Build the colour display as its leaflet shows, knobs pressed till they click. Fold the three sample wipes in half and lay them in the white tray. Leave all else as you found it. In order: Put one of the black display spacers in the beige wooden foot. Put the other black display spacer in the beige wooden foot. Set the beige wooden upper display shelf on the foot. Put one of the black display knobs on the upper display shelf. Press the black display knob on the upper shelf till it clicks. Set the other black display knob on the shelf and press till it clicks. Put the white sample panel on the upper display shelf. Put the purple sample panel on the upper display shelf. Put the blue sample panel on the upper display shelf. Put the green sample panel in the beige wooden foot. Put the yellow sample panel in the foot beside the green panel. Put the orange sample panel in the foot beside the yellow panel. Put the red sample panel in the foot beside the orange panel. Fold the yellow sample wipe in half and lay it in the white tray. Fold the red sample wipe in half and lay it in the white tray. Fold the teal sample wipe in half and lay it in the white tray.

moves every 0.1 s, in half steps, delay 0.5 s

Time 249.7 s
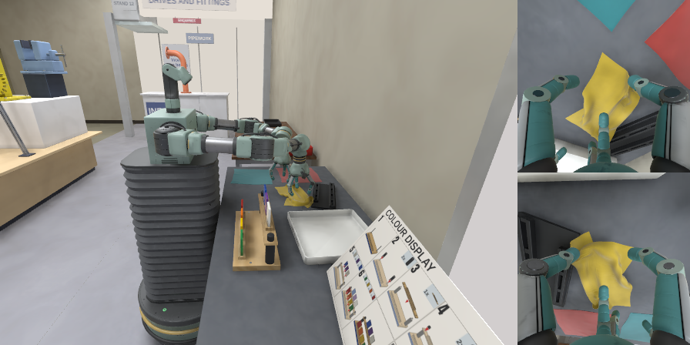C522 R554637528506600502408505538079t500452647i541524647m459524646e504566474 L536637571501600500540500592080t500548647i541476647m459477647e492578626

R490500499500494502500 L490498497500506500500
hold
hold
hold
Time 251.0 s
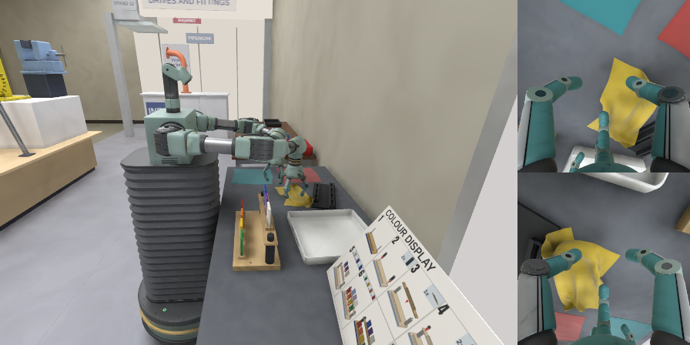C522 R547639527500600501402500520068t500457646i536521646m464521646e504566471 L530639569500600500552500585067t500543646i535480646m465480646e492579628

R498524502 L498530498500496500500
R498516500 L498524500
R498510500 L498514500
hold
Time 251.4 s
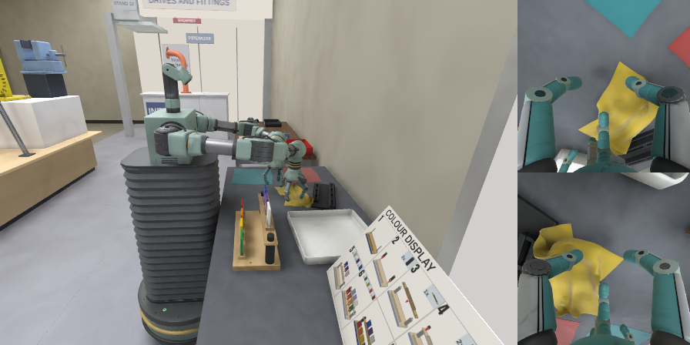C522 R547645528500600500401500513069t500457646i536521646m464521646e504569474 L530644568500600500539500592073t500544647i538477646m461478646e491583627

hold
hold
hold
R498502500 L498502500
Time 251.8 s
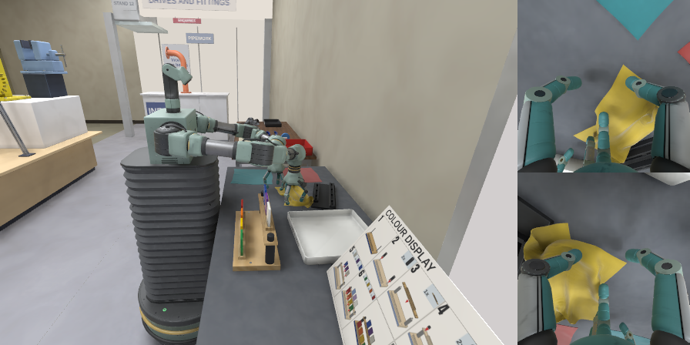C522 R547649529500600500401500512072t500456646i538522646m462522647e504572475 L530649568500600500537500593073t500544647i538477646m461478646e491586627

R498508500 L498510500
R498516500 L498518500
R496520500 L498522500
R496520500 L498520500
R496516500 L498516500
R496512500 L498512500
